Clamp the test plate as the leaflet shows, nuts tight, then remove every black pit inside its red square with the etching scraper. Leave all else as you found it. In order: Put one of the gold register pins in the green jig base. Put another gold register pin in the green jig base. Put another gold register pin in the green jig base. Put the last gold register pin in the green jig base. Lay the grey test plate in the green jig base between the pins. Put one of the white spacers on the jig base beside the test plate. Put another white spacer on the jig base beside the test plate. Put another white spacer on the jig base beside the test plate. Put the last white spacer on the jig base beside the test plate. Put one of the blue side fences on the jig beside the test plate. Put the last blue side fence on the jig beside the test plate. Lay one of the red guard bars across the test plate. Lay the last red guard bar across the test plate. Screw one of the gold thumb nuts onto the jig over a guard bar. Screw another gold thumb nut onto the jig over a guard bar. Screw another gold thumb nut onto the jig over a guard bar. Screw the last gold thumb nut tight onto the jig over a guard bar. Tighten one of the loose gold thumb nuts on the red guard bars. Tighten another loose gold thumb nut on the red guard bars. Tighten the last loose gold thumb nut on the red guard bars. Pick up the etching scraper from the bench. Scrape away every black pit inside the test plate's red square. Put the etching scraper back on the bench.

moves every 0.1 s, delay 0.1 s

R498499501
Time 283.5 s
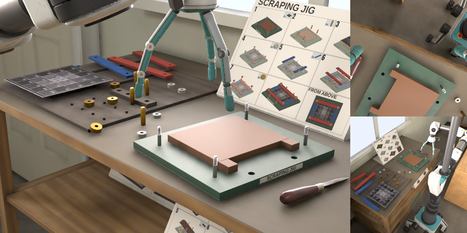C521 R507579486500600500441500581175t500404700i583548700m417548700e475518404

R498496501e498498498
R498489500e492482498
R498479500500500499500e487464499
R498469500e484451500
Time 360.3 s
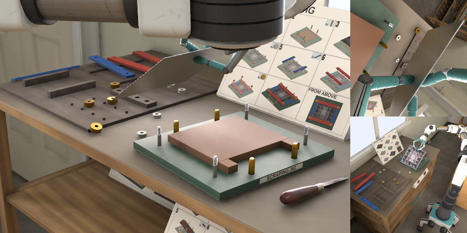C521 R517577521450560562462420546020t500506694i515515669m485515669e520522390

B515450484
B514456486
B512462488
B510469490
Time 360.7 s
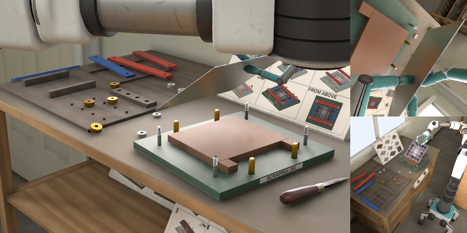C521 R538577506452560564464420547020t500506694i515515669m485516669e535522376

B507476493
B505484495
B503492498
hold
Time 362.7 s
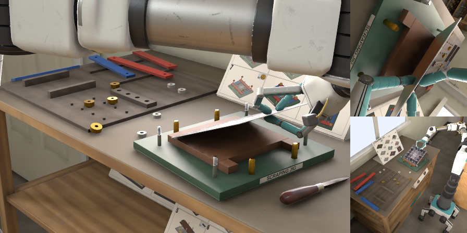C521 R545605506453559565465420548020t500509693i515514668m485514668e544531380

R496533503
R496528503
R497518502
hold
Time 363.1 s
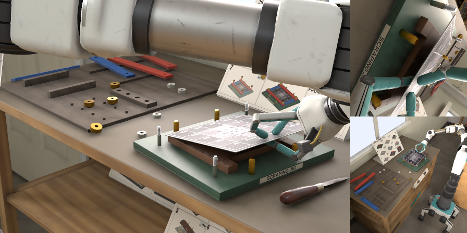C521 R544616507453560565465420548021t500512691i515512667m485512668e545536383

hold
hold
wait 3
R498498500
hold
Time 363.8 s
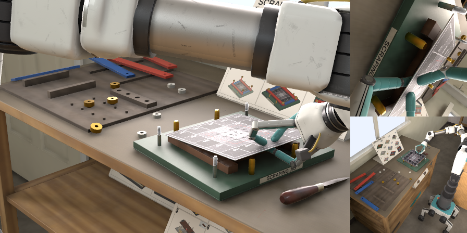C521 R544618507453560565465420548021t500512691i515512667m485512668e545536383

hold
R497498500
R496499502
R495500503
R495500503
R495500503
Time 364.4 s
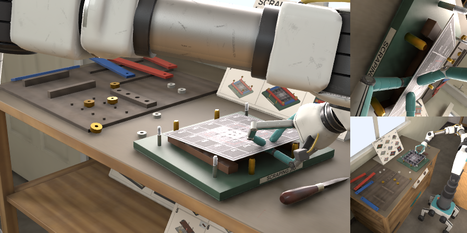C521 R543619508453560565465420548021t500512691i515512667m485512667e545536384

R496499503
R496500503e501500504
R497502502
R498503501
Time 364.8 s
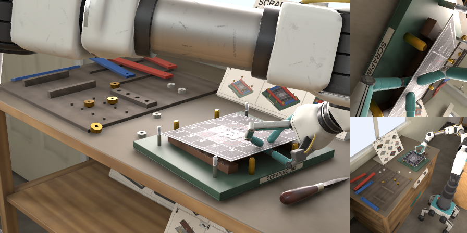C521 R542620509453560565465420548021t500512691i515512667m485512667e545536385

R498504500
R498504500
R498505500
hold
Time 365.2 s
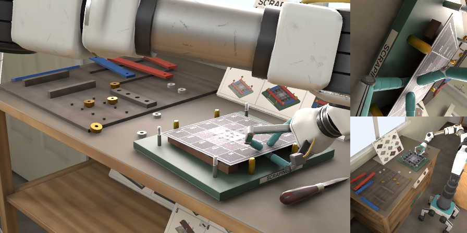C521 R542622509453560565465420548021t500513691i515512667m485512667e545537385

R499501500
hold
hold
hold
Rt500485507
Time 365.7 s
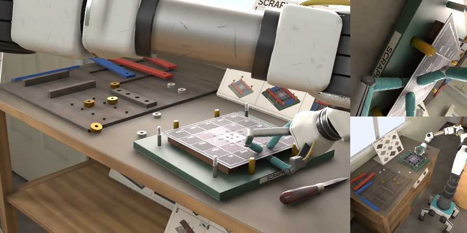C521 R542623509453560565465420548021t500513691i515512667m485512667e545538386

Rt500477510
Rt500475509
R498501499499500500500t500481506
Rt500486504
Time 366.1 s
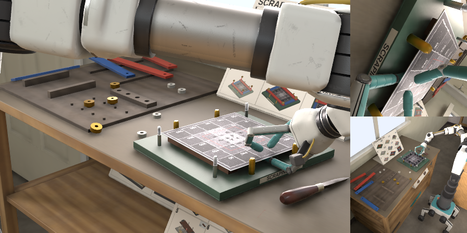C521 R542621510453559565465419548011t500498697i515508667m485508668e545537386

Rt500493503
Rt500498501
Rt500503499
Rt500505498
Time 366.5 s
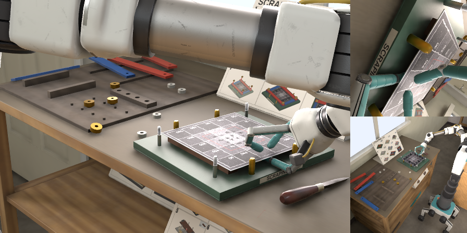C521 R542622509453560565465420548010t500502696i515508667m485508668e545537386

Rt500506497
Rt500505498
hold
Rt500499501
Rt500495502
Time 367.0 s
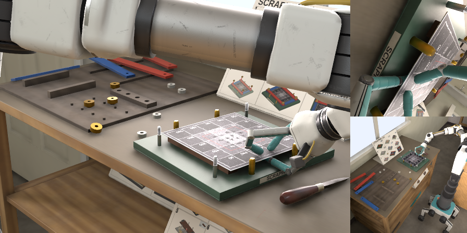C521 R542623509453560565465420549014t500507694i515508667m485508668e545538386

R503499494t500492503
R510499485t500490503
R518499474t500491503
R523498466
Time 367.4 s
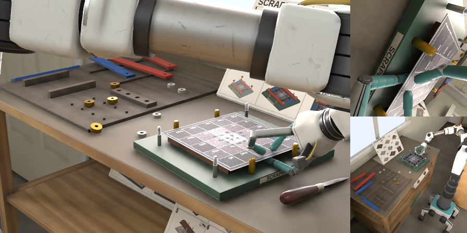C521 R544622506453560565465420549011t500502696i515508667m485508668e545538384

R522492467496500497500t500494502e496492483
R516482475488500492500t500496501e498478487
R507473486481499486500t500499500e501466495
R501466495475500482500t500505499
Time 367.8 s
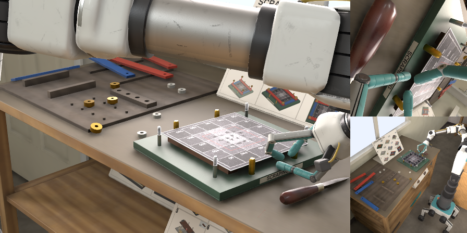C521 R551619497457569559460427556011t500498697i515508667m485508668e544532379

R498465499472500479500t500505499
R498464502471500478500
R498465503471500478500
R498466503471501479500
